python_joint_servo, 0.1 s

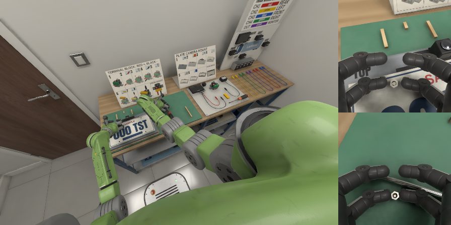R joints -15 30 16 37 -13 -101 -145, 644 -231 28, 19 -67 -72, -96 -28 0, 10, tips 19 -13 130, 18 13 131, -18 13 131, -18 -13 131. L joints 3 -14 27 91 34 -65 87, 605 164 72, 74 -20 -64, -26 -97 1, 18, tips 18 17 131, 18 -17 131, -18 -17 131, -18 17 130. Torso joints 794. Base. Camera 100 -27 769, 52 -22 -82, -39 -92 0
right.servo_j([-0.254, 0.532, 0.276, 0.638, -0.231, -1.755, -2.538])
right.gripper.move(0.010)
right.move_thumb(0.019, -0.013, 0.130)
right.move_index(0.018, 0.013, 0.131)
right.move_middle(-0.018, 0.013, 0.131)
right.move_ring(-0.018, -0.013, 0.131)
left.servo_j([0.047, -0.245, 0.465, 1.580, 0.598, -1.134, 1.517])
left.gripper.move(0.018)
left.move_thumb(0.018, 0.017, 0.131)
left.move_index(0.018, -0.017, 0.131)
left.move_middle(-0.018, -0.017, 0.131)
left.move_ring(-0.018, 0.017, 0.130)
torso.move(0.794)
base.move(0.000, 0.000, 0.000)

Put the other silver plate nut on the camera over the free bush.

right.servo_j([-0.255, 0.527, 0.280, 0.644, -0.232, -1.755, -2.539])
right.gripper.move(0.003)
right.move_thumb(0.019, -0.011, 0.130)
right.move_index(0.018, 0.008, 0.131)
right.move_middle(-0.018, 0.009, 0.130)
right.move_ring(-0.018, -0.009, 0.131)
left.servo_j([0.048, -0.246, 0.465, 1.581, 0.598, -1.134, 1.517])
